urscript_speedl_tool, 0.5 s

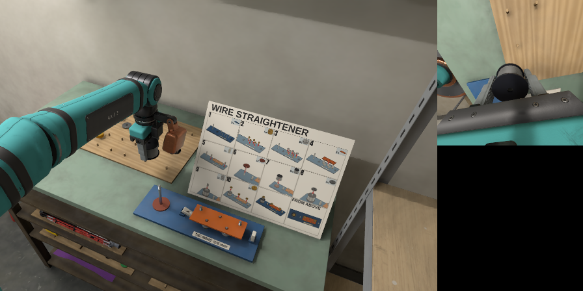R -175 657 696, 0 100 0, 38 0 93, 58. Camera 763, 4 67 74, 100 -7 0

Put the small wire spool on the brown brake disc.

speedl(in_tool([-0.130, -0.148, -0.032, 0.00, 0.00, 0.00]), a=5)
rq_move(144)
